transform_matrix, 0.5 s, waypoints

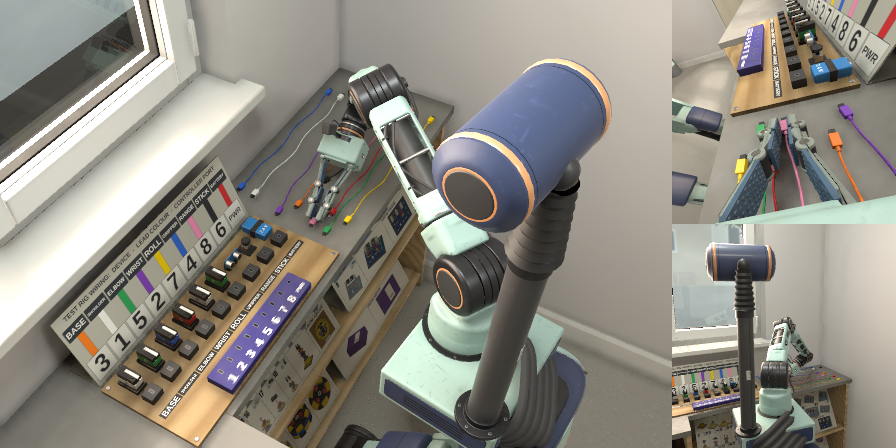R 459 -125 25, -15 85 -50, 99 17 -1, 11. Base. Camera -216 727 1187, 40 -54 -74, -81 -59 0
matrix: -0.080 0.986 -0.149 0.459 0.498 0.169 0.851 -0.125 0.864 -0.006 -0.504 0.025; gripper: 0.011
base: 0.000 0.000 0.000

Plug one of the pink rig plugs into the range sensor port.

matrix: -0.125 0.987 -0.102 0.442 0.844 0.159 0.512 -0.078 0.522 -0.022 -0.853 0.116; gripper: 0.000
